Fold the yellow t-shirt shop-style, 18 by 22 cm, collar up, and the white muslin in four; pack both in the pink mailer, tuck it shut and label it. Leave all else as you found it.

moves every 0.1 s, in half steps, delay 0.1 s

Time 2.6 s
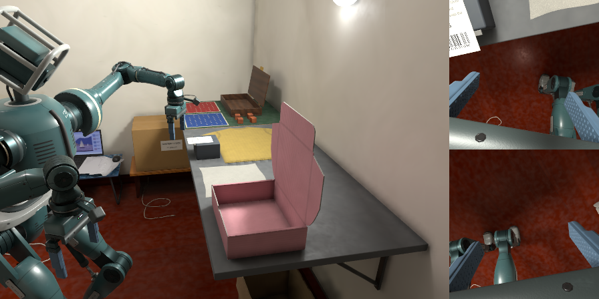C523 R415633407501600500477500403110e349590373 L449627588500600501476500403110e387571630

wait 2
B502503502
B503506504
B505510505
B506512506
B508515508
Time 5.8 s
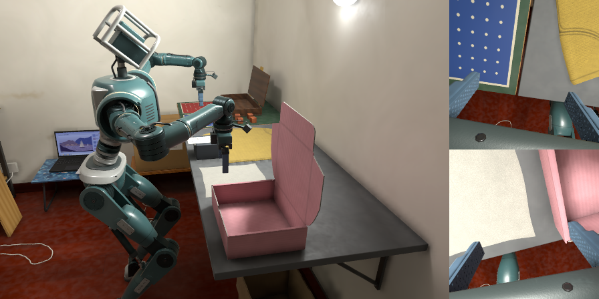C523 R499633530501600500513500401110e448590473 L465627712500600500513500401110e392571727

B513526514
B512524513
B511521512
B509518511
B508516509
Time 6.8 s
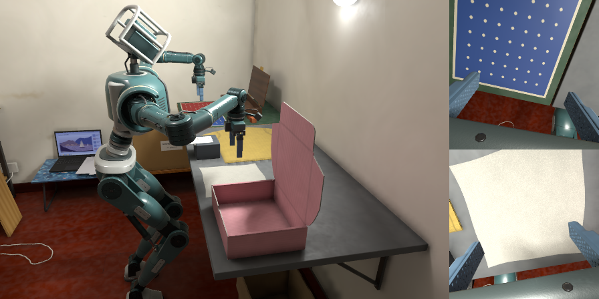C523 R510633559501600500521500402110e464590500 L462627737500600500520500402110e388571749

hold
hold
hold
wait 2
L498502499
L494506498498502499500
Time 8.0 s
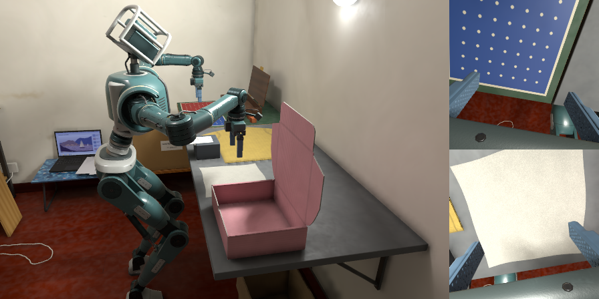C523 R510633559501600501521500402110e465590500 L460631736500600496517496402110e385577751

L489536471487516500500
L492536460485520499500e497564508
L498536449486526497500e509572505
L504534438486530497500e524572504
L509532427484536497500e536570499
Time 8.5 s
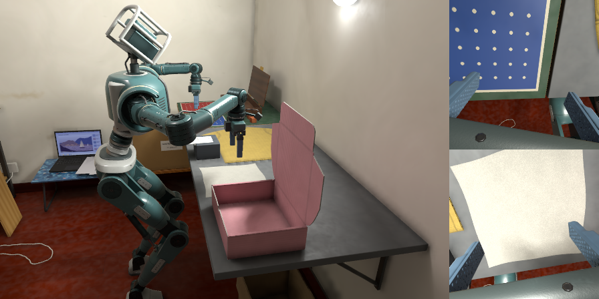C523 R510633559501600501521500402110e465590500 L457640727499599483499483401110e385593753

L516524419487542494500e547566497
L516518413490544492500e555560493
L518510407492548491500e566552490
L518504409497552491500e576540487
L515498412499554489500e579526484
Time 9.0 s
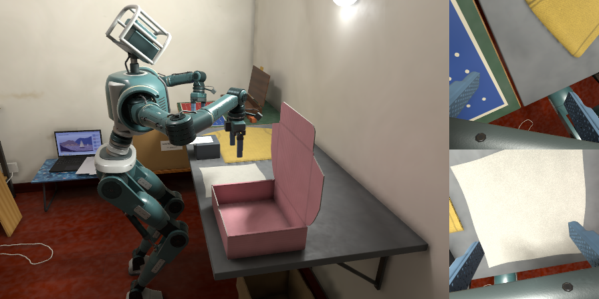C523 R510633559501600500521500402110e465590500 L461646704495596474460474412110e399610751

L511492415503552491500e582516481
L509490423506552489500e583508477
L506488432508550488500e577498477
L502488442511546487500e571488475
L501488452514544490500e567482476
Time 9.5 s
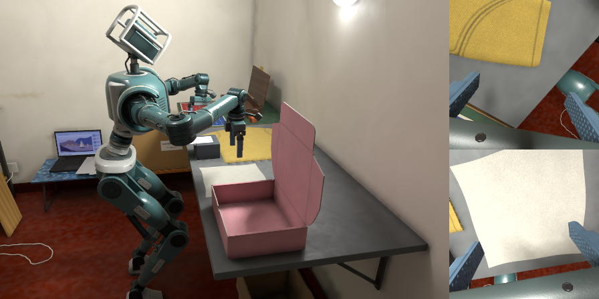C523 R510633559501600500521500402110e465590500 L465645682493598482420484443110e422614746

L501490460514538490500e558480477
L498492468513532492500e549478478
L497492478511528493500e538480481
L499494485508522494500e528482484
L499496489508514496500e523486487
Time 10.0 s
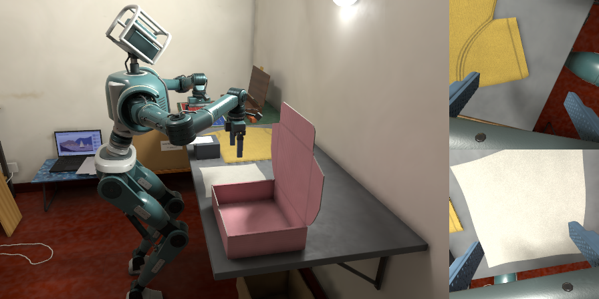C523 R510633559501600500521500402110e465590500 L465642672498600496404497473110e437609740

L500496494505508497500e513492494
hold
hold
hold
hold
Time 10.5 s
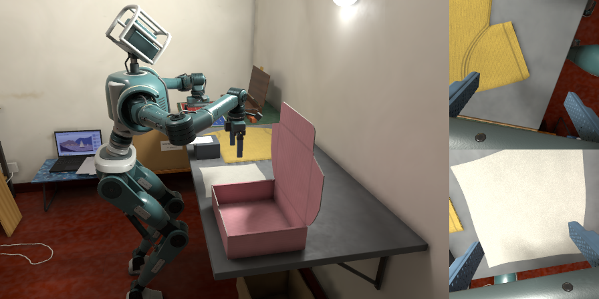C523 R510633559501600500521500402110e465590500 L465641671500600500402500480110e440607738

R498500506500506500494
R498500512500514500487
R497502516500518500500
R496502520500520500492
R495502522500524500500
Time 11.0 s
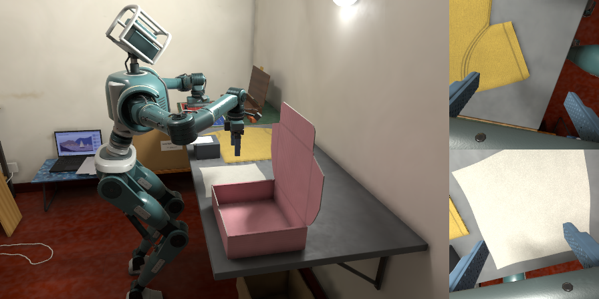C523 R509633562501600500510500401093e466590501 L465641671500600500402500480110e440607738

R496502524500526500493
R496502526500528500500
R495504528500530500494
R492504529500532500500
R492504529500534500494
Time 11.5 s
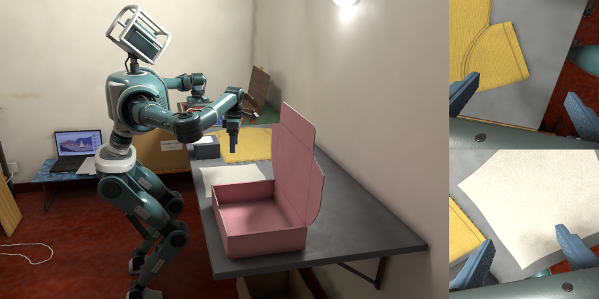C523 R508634569501600500483500401078e470590505 L465641671500600500402500480110e440607738

R494504532500536500500
R494506532500536500493
R494508532500536500500
R494508532500538500494
R493508534500538500500e518492521
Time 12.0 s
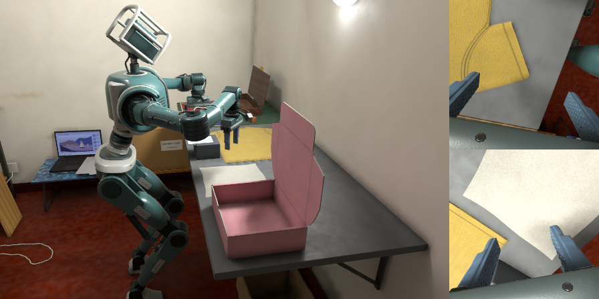C523 R506636578501600500451500413061e475590510 L465641671500600500402500480110e440607738

R493508534500538500494
R494508532500538500500 L500500500
R494508532500536500494
R494510530500536500500
R494512530500534500495
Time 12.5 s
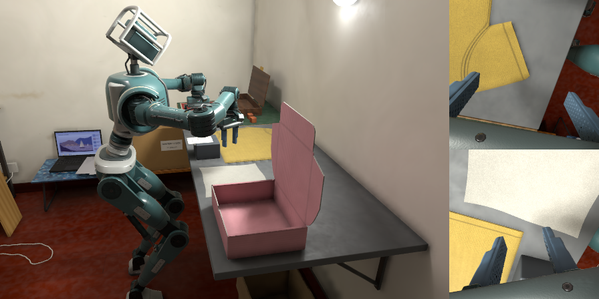C523 R504638587500600500423500436047e480589516 L465641671500600500402500480110e440607738

R493512527500532500500
R494512525500532500500
R494510523500530500500
R497510522500528500500
R497510520500524500500
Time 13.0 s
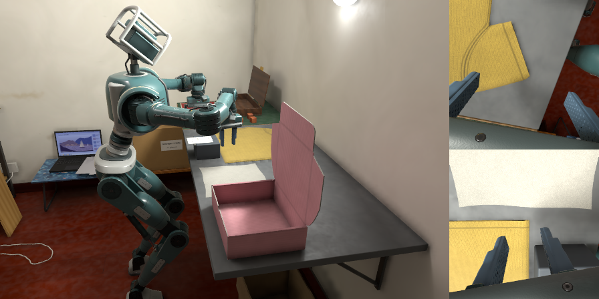C523 R502641594500600499407500462042e485590521 L465641671500600500402500480110e440607738

R496510518500522500500
R497510514501518498500
R499508510501514498500
R498504506502508501500
hold
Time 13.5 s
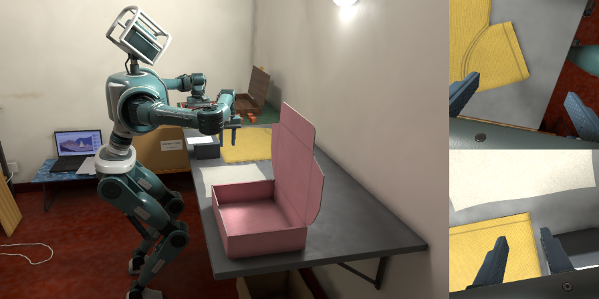C523 R502644598500600500402500479042e487591525 L465641671500600500402500480110e440607738

hold
R500506500500500500497 L502508501500500500487e497490501
R502514501 L504516501500500500473e494490506
R504520501 L505522504
R504524501 L505526504500500500469
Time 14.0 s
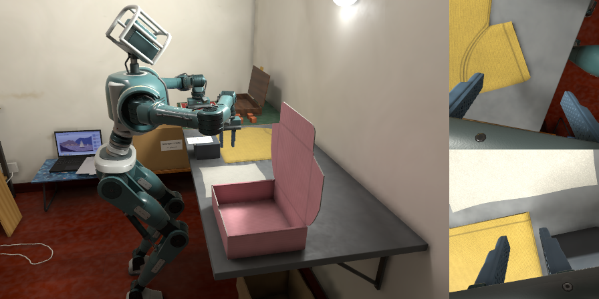C523 R502646598500600500402500480039e487591525 L465644671500600500402500480096e440606739

R504526501 L505530504
R506528502500500500497 L507532504500500500474
R506530502 L507534504
R506532502 L507536504500500500479
R506530502 L509536505
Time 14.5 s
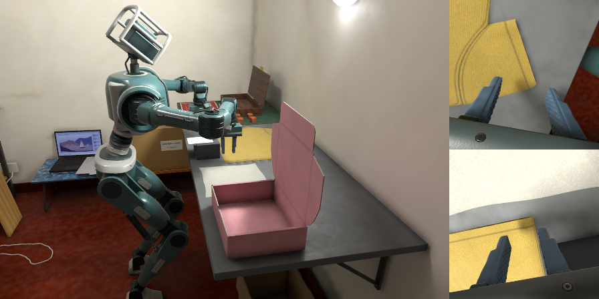C523 R503654599500600500402500480036e487595526 L467652672500600500402500480052e438610739

R503530503 L509534505500500500490
R504528501 L508530503
R504524501500500500497 L505526504
R504520501 L503522503
R504516501 L503518503
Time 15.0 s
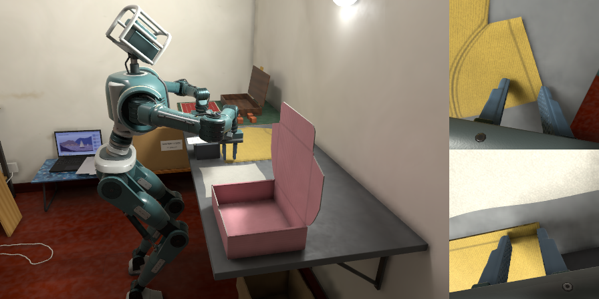C523 R504661599500600500402500480033e488598527 L469661673499600500402499480037e436614739

R502512501 L504514501
R500510500 L502510501
R500508500 L500508500
R500508500 L500508500
R500510500 L500506500
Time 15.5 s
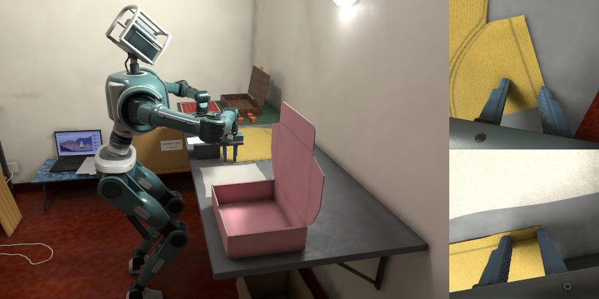C523 R505664599500600500402500480033e488600527 L469664673500600500402500480037e435615739

L500508500
R498512499 L500508500500500500500
hold
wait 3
R502508501499500502495 L502506501500500500494
R504504501499500502490 L504504499500500500490
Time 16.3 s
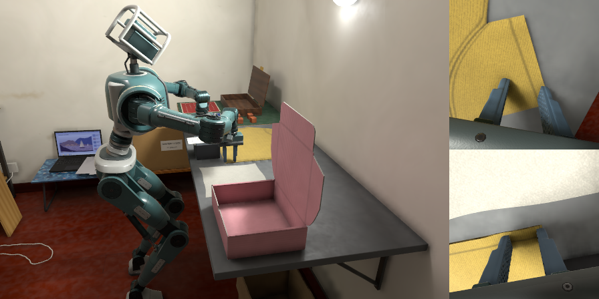C523 R505664599501600500402501480033e488600527 L469664673500600500402500480038e435615739

R504504501 L508504501
R504504501499500502495 L506504502500500500491
R506504500 L506504502
R506504500499500502495 L508504503500498500496
R506506502 L508504503
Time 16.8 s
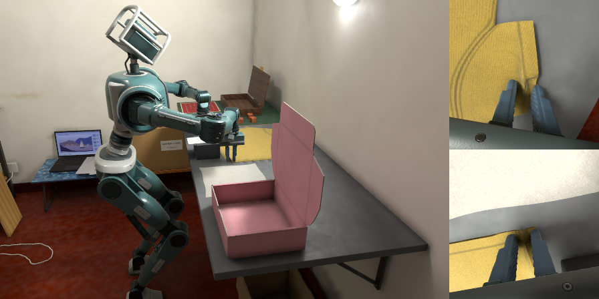C523 R506664600500600500402500480018e488600528 L471664674500600500402500480019e435615739

R504506501500500500496 L508504503500500500494
R504504499 L508504501
R504504499500500500497 L506504500500500500497
R506506500 L508504503
R506506502 L506504502
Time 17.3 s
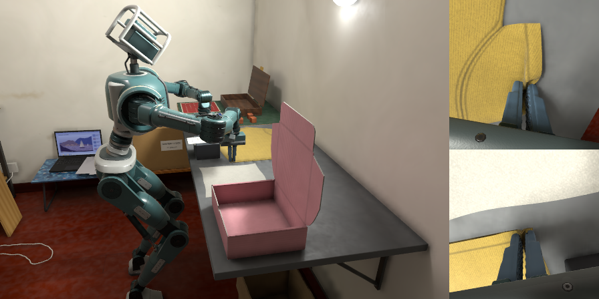C523 R507664600501600500402501480005e488600528 L472664674500600500402500480005e436615739

hold
R503504499 L504504501
L504504501500500500495
R503506499
hold
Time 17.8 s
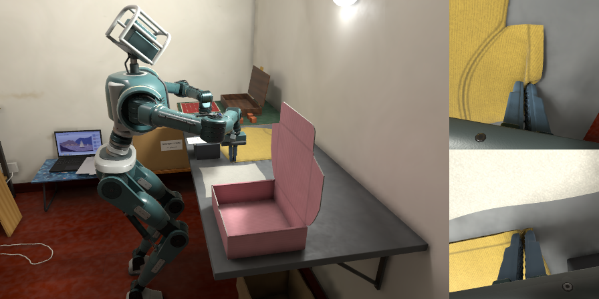C523 R508664600501600500402501480005e489600529 L473664674500600499402500480003e436615739

hold
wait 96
R502500501501500504500 L504492501
R502496501499500508500 L508478501501500503500
R504492501499500510500 L512468502501500504500
R504490499499500510500 L514464503499500504500
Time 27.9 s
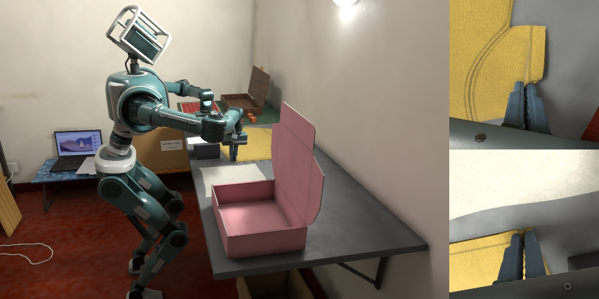C523 R509663600497600500402497480005e489600529 L474661674499600500402499480003e437614739

R504490499496500511500 L518462504499500504500
R506490502496500511500 L522460503499500504500
R509490503498500512500 L530460506500500506500
R510488501497500514500 L535462508500500506500
R510488501497500514500 L540464507499500504500e523470489
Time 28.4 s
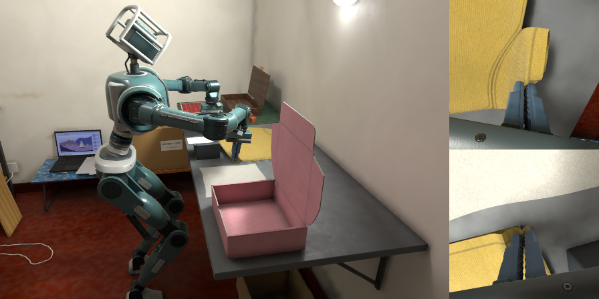C523 R510660601485599497403485480005e491599533 L481650676494600499402494480003e441610737

R512488502497500514500 L546464509499500504500e525456487
R514488503497500514500 L552468509501500504500e527466484
R516490503496500513500 L556476510498500506500e528476478
R516492503495500515500 L559482511498500506500e526472479
R516494503497500516500 L557486513501500504500e527470477
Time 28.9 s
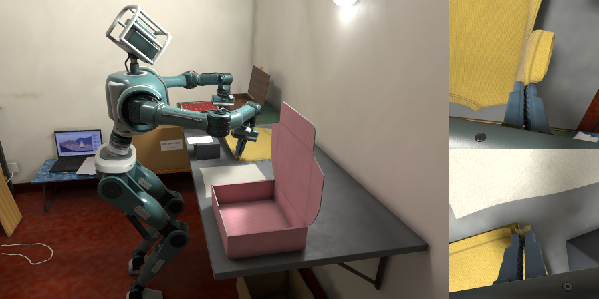C523 R514657601472596494406471481005e493599539 L495641678489599497403488480003e448601733

L534494507e515484486
R502500501499500502500 L512498502500500500500e503496497
hold
hold
hold
hold
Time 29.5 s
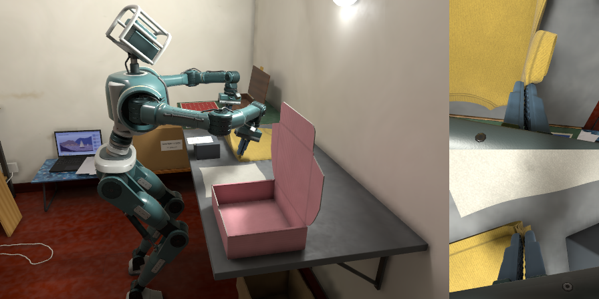C523 R516656602467594493408466481005e494599543 L501640680487599497403487480003e452597730

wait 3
R508498501497500508500 L526502504499500502500
R514496503497500514500 L554504509498500506500
R516498503497500516500 L561510512500500506500
R516500503497500516500 L557516513501500504500
R513502504497500516500 L551522511501500504500
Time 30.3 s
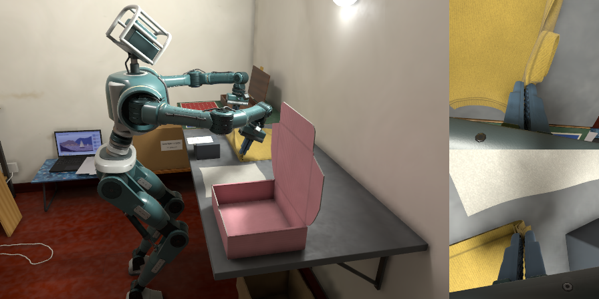C523 R519655602458590491412457482005e495599548 L511642682483599496404483480003e457597724

R512504502497500514500 L547528509499500504500
R510504501497500514500e505498535 L544532508499502504500
R509504503497500514500e504496539 L536534506501500504500
R508506503496500511500e503500537 L530536506501500504500
R506508500497500509500e502502532 L525536506499500504500
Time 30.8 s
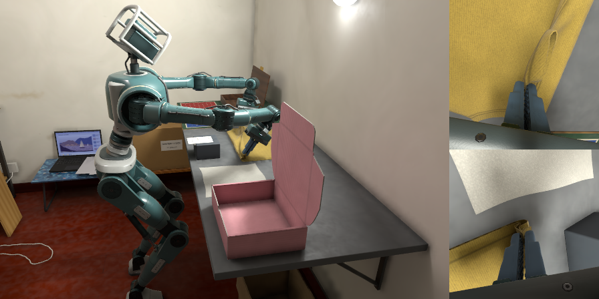C523 R522656603445583489419444483005e497600558 L523650684478598495405478480003e464599713

R506506500499500510500 L520534504499500504500
R506504502499500510500 L516532503
R502506501497500509500 L512530502501500503500
R500506500497500508500 L508526501
L504514499499500502500
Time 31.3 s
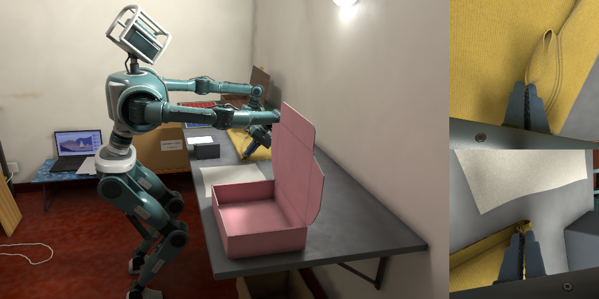C523 R523658603438577487424436485005e497602567 L528659685475597495405475480003e468602704

L500504500
hold
hold
hold
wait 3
R498502499 L494502500
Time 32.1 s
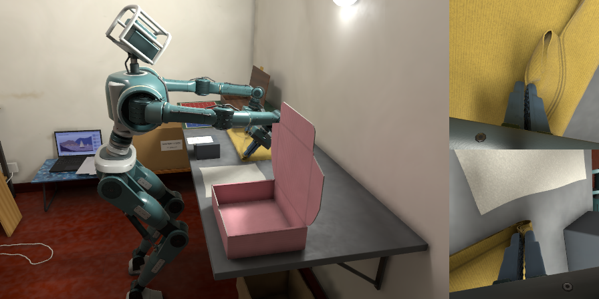C523 R523658603437577487425436485005e497603569 L528660685475597494405474480003e468603702

L488504498
R496502499 L484504497
R496502501500500500511 L487502496500500500512
R500498500 L496498499
R504492501500500500525 L504494501500500500523
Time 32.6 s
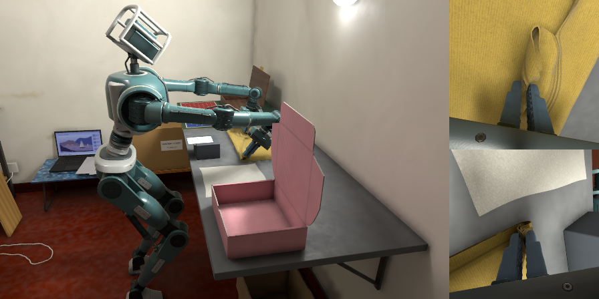C523 R522659603437577487425436485011e497603568 L525661684475597495405475480013e467604706

R508486503 L510488501
R511480504500500500509e499482516 L510484501500500500510
R512484502502500494500 L508482501501500496500
R512490502503500486500 L506480502501500492500
R514490503504500480500 L506476502502500488500
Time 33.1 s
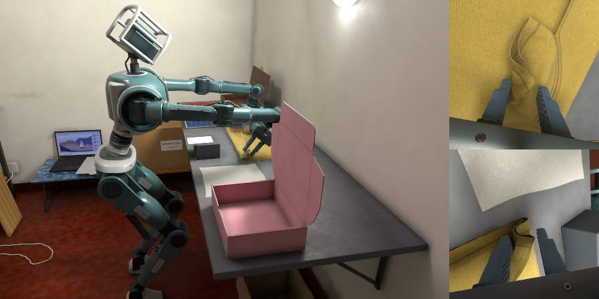C523 R525655604440579488423438484033e497600569 L527657685477597495405476480034e467602705

R516488503506500477500 L506472502503500486504e488480530
R518486502505500472500 L501470503503500484500
R520484503506500470503 L499468502503500484500
R522482505506500468500 L497468501503500484500
R522482503507500466500 L497470501503500484500
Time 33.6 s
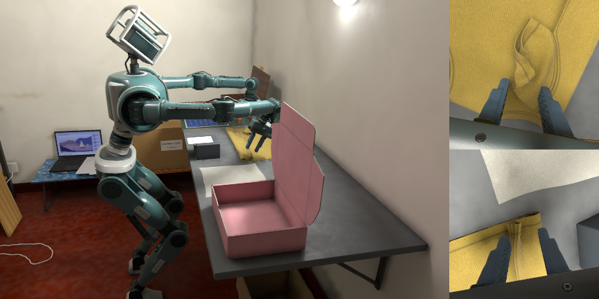C523 R529651605461592492410461482036e497593559 L528649685491600498403491479038e464598713

R520480503506500468500 L495476503502500488500
R518480502506500470500 L495482503501500492503
R516482501505500472500
R515482501506500475500 L500498500501500498500
R512484502505500478500
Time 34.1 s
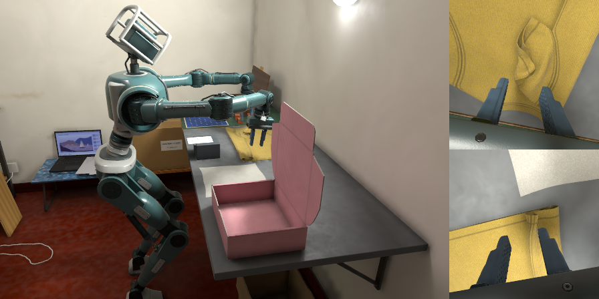C523 R535646605490599498403490480036e495586548 L527644686500600500402500479041e460596719

R510488501503500484500 L500500500
R504494501503500492500
R500498500501500496500
R500500500
hold
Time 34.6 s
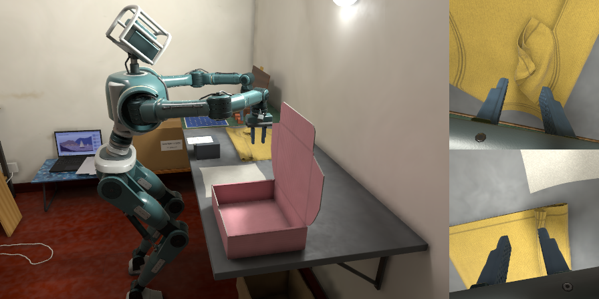C523 R536644605500600500402500480036e494584544 L527644686500600500402500479041e460596719

R498502499499500502494 L498500499500500500491
R488506498 L489506496
R475510494500500500489 L478512495500500500489
R463516492 L468520494
R456522492500500500494e492500474 L463526492500500500493
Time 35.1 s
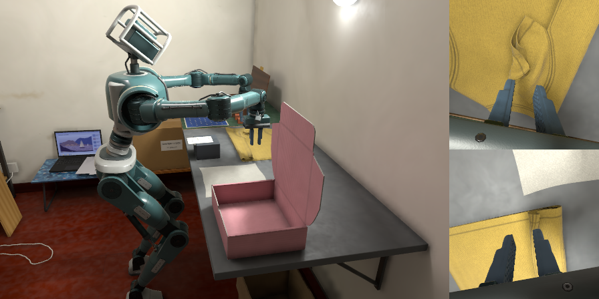C523 R532645605500600500402500480024e494585542 L524646685500600500402500479025e459597721

R454530491e491500476 L463534492
R459536491500500500494e492506479 L467540491499502502494
R468542494e496516486 L477544494
R480544496 L486544497
R491542497 L496542499
